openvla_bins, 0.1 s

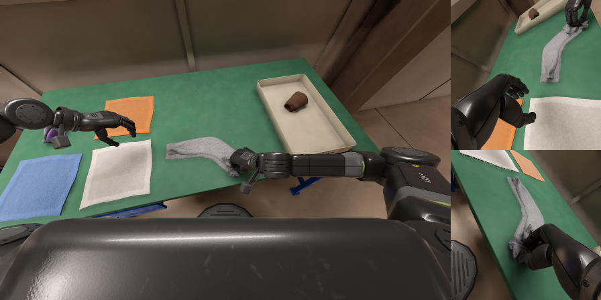R 52 76 611, -2 48 88, -70 -63 33, 0, tips 17 44 121, 21 58 125, 4 59 124, -12 56 122, -28 58 110. L -364 -41 541, 0 48 88, -72 61 -33, 46, tips 15 -16 124, 21 -77 125, 4 -77 125, -13 -78 122, -28 -80 109. Base. Head 0 60. Camera 1406, 0 -48 -88

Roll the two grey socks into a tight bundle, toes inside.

128 128 128 128 128 128 0 128 128 128 128 128 128 128 127 128 128 128 128 128 127 128 128 128 128 128 128 128 122 128 128 128 128 128 128 128 128 128 128 128 128 128 128 128 128 128 128 128 128
